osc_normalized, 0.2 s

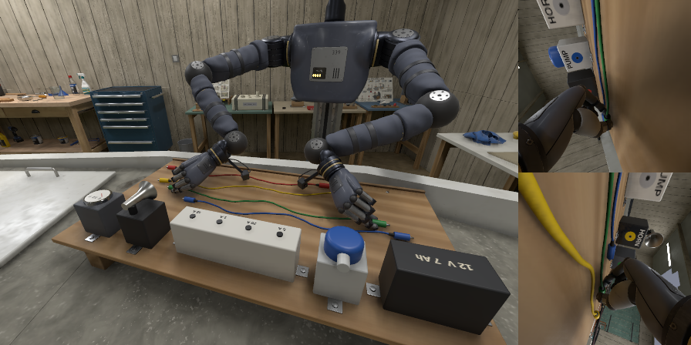R 606 -351 11, 10 -84 -53, 99 12 0, 2, tips 15 35 125, 15 62 127, 6 43 74, -10 40 66, -22 39 60. L 579 190 11, 2 85 -53, -100 2 0, 3, tips 15 -35 125, 15 -62 127, 6 -44 74, -10 -40 66, -21 -39 60. Camera 1082 104 374, -82 -33 -46, -36 93 -2

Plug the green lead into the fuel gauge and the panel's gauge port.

[0.000, 0.000, 0.000, 0.000, 0.000, 0.000, 1.00, 0.006, 0.037, -0.022, 0.006, -0.037, -0.027, 0.000, 0.001, -0.017, 0.000, -0.002, -0.015, -0.001, 0.000, -0.013, 0.000, 0.000, 0.000, 0.000, 0.000, 0.000, 1.00, 0.007, -0.037, -0.022, 0.007, 0.043, -0.024, 0.000, 0.000, -0.013, -0.001, 0.000, -0.022, -0.002, 0.000, -0.013]
